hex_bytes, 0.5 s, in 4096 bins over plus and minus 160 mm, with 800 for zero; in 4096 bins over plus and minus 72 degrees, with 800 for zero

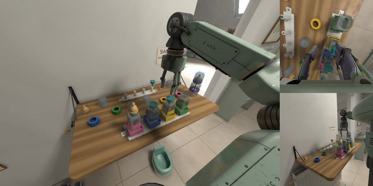R 138 237 391, 0 100 -1, 64 0 -77, 54. Base. Camera 405, 0 57 82, 100 0 0

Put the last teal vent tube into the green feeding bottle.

B1E21290F8097FF8017F5800800800
